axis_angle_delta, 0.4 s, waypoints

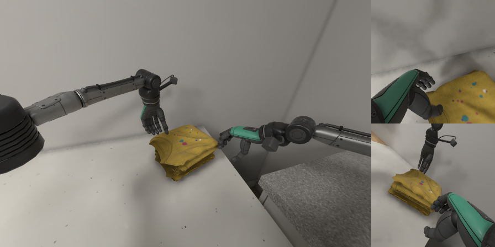R 535 -169 920, 11 25 -96, 78 57 24, 47, tips 15 17 124, 21 78 125, 4 80 125, -12 81 121, -28 82 109. L 655 75 933, -28 -35 -90, -72 -54 43, 54, tips 15 -13 124, 21 -84 126, 4 -81 125, -12 -83 122, -28 -84 109. Base. Head -2 22. Camera 173 -3 1270, 85 -3 -53, -3 -100 1

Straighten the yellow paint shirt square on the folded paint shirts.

right position: 0.1 0.1 -1.3; gripper: 5.0; thumb: 0.0 -0.2 0.0; index: 0.0 0.2 0.0; middle: 0.0 -0.1 0.0; ring: 0.0 0.0 0.0; little: 0.0 0.0 0.0
left position: -0.1 0.0 -1.3; rotation: -0.70 0.70 0.15 0.4; gripper: 5.6; thumb: 0.0 0.1 0.0; index: 0.0 0.3 0.0; middle: 0.0 -0.1 0.0; ring: 0.0 0.0 0.0; little: 0.0 0.0 0.0
base: 0.0 0.0 0.0
